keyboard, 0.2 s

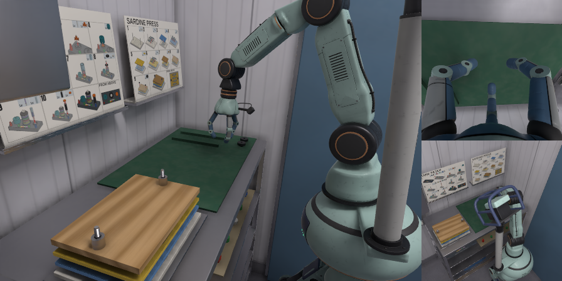R 63 349 963, -6 100 -4, -74 -7 -67, 59, tips 0 -37 147, 33 19 146, -32 19 147. Base. Camera 1381, 1 36 93, 100 -4 0

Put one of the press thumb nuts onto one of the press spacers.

> d23 f11 w53 e1 l1
